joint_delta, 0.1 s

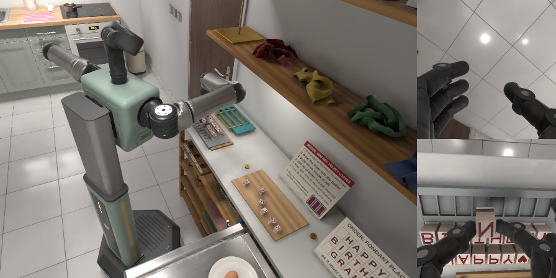R joints 95 19 -107 92 -70 4 91, 536 -51 106, 2 6 -100, 29 96 6, 16, tips 0 -19 144, 23 78 145, 0 15 146, -23 78 145. L joints 47 98 -89 84 -49 9 0, 250 700 -6, -1 0 -100, -19 98 0, 40, tips 0 29 145, 23 -28 147, 0 -28 147, -23 -28 147. Torso joints 804. Base. Camera -474 -857 1104, 60 45 -66, 64 -76 6

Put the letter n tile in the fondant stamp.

R491475502475504497500485t500513495i500500500m500480491r500500500 L500501500503500499501501t500500500i500501500m500501500r500501500
